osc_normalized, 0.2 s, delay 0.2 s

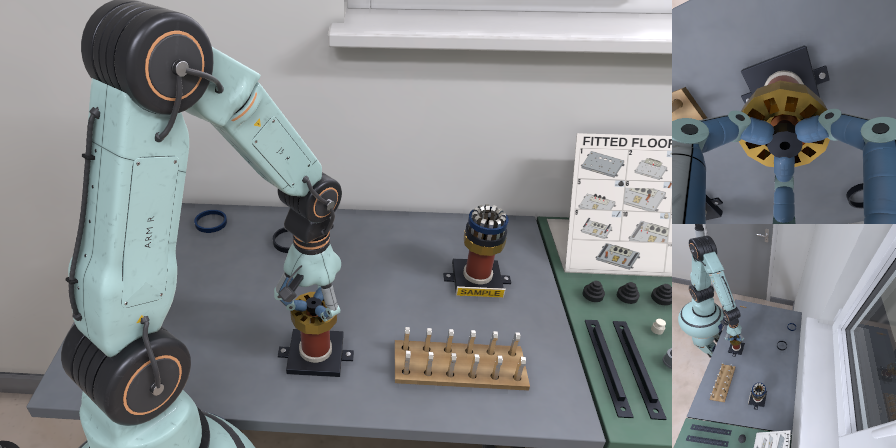R 260 -207 988, 0 0 -100, 77 64 0, 22, tips 0 -18 131, 18 9 132, -16 9 132. Base. Camera -472 -295 1755, 78 5 -62, 6 -100 -1

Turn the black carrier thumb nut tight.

[0.002, 0.004, -0.001, -0.001, 0.002, -0.579, 0.90, 0.000, 0.031, -0.022, -0.023, -0.013, -0.031, 0.027, -0.012, -0.031, 0.000, 0.000, 0.000]
